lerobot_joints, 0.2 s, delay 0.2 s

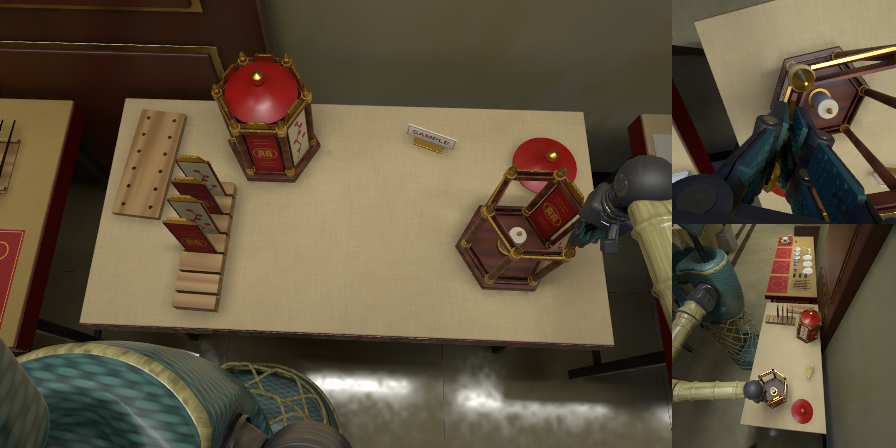R joints 104 90 70 105 88 84 -144, 580 -652 263, 0 0 -100, 36 93 0, 6. Torso joints 783. Base. Camera 156 -255 1252, 33 8 -94, 19 -98 -1
{"j1.pos": 103.9, "j2.pos": 89.6, "j3.pos": 69.8, "j4.pos": 104.9, "j5.pos": 88.4, "j6.pos": 83.9, "j7.pos": -143.6, "grip.pos": 5, "t1.pos": 782.6, "forward.pos": 0.0, "left.pos": 0.0, "turn_left.pos": 0.0}

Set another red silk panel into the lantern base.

{"j1.pos": 104.3, "j2.pos": 89.6, "j3.pos": 70.0, "j4.pos": 105.1, "j5.pos": 88.5, "j6.pos": 84.6, "j7.pos": -143.5, "grip.pos": 25, "t1.pos": 782.7, "forward.pos": 0.0, "left.pos": 0.0, "turn_left.pos": 0.0}
